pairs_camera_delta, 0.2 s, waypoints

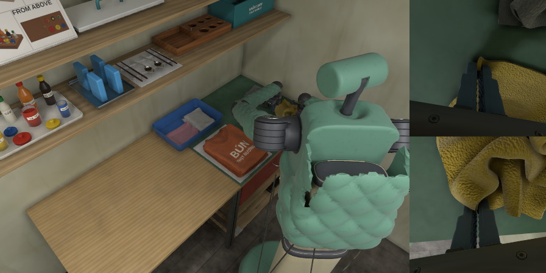R 661 -101 2120, 3 67 74, 56 -62 55, 5. L 500 -195 2213, 4 68 74, 69 -55 47, 5. Base. Camera 1440, 0 -71 -71

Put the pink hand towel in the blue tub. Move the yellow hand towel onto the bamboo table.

R: position x=+1 y=-10 z=-12 rotation rx=+0.5 ry=+1.4 rz=+0.7 grip=+1 | L: position x=-1 y=-12 z=-11 rotation rx=+0.1 ry=+0.0 rz=-0.6 grip=-1 | base forward=+0 left=+0 turn_left=+0.0
